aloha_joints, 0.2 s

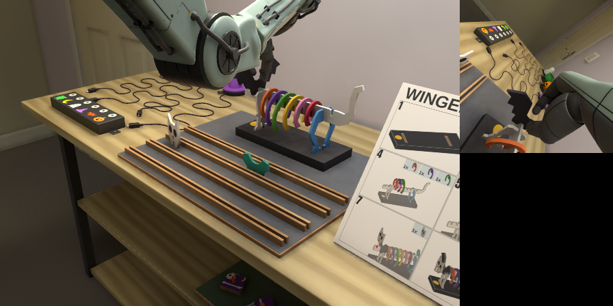R joints -35 38 66 38 -75 -75, 590 514 169, 22 21 -95, -26 95 15, 6, tips 19 39 149, 21 75 150, 8 53 79, -13 50 70. Torso joints 668. Base. Camera 108 -402 464, 36 82 -44, 91 -41 -1
[-0.604, 0.664, 1.159, 0.671, -1.311, -1.305, 0.05, 0.019, 0.039, 0.149, 0.021, 0.075, 0.150, 0.008, 0.053, 0.079, -0.013, 0.050, 0.070, 0.668, 0.000, 0.000, 0.000]

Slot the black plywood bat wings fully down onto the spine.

[-0.588, 0.665, 1.155, 0.695, -1.327, -1.318, 0.18, 0.019, 0.027, 0.149, 0.019, 0.087, 0.150, 0.008, 0.054, 0.085, -0.013, 0.049, 0.077, 0.668, 0.000, 0.000, 0.000]
